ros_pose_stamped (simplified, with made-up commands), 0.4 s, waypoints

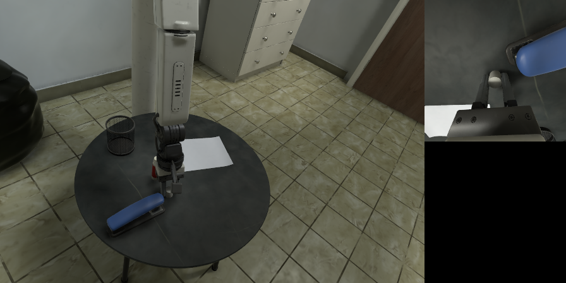R 436 141 19, 19 8 -98, 35 -94 -1, 22. Camera 872 125 620, -73 16 -66, 3 98 21
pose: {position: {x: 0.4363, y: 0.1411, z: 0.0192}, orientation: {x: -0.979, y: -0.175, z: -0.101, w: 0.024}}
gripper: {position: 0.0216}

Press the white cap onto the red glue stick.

pose: {position: {x: 0.4340, y: 0.1388, z: 0.0736}, orientation: {x: -0.979, y: -0.173, z: -0.103, w: 0.026}}
gripper: {position: 0.0000}
